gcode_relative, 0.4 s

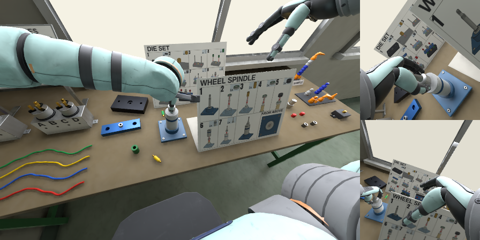R 378 -313 385, 12 46 -88, 97 -26 0, 81, tips 13 -10 103, 18 89 104, 3 90 105. L 456 -117 163, -1 -1 -100, -95 30 1, 30, tips 13 -18 104, 20 -61 105, 5 -60 106. Base. Head -19 44. Camera 146 -28 492, 57 -23 -79, -32 -95 5

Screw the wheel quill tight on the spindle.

T1 G91 G1 X-0.1 Y-0.4 Z0.0
T2 G91 G1 X-0.8 Y0.1 Z1.0 A-0.3 B0.0 C19.8 S8.8
T2 M100 (thumb) 0.2 -2.7 0.0
T2 M100 (index) 0.0 5.1 0.0
T2 M100 (middle) -0.2 4.3 -0.1
